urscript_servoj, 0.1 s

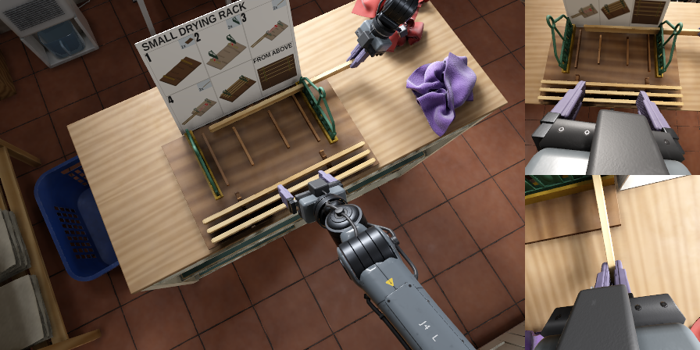R joints 39 22 -45 67 -62 -31 37, 570 -101 931, 21 37 -91, 88 -48 0, 11. L joints 76 86 -103 116 -24 -8 73, 484 367 1090, 57 -32 -76, -57 -82 -9, 94. Torso joints 762. Base. Camera 451 585 1880, 15 -23 -96, -83 -56 0
servoj([0.6812, 0.3762, -0.7796, 1.1616, -1.0761, -0.5480, 0.6391]) # right
rq_move(225) # right
servoj([1.3235, 1.4945, -1.7936, 2.0198, -0.4267, -0.1476, 1.2706]) # left
rq_move(0) # left
set_torso([0.762])
set_base([0.000, 0.000, 0.0000])

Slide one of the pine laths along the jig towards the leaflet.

servoj([0.7254, 0.2989, -0.8022, 1.0584, -1.0274, -0.5429, 0.5994]) # right
rq_move(254) # right
servoj([1.3236, 1.4947, -1.7936, 2.0196, -0.4272, -0.1463, 1.2706]) # left
set_base([0.000, 0.000, -0.0004])
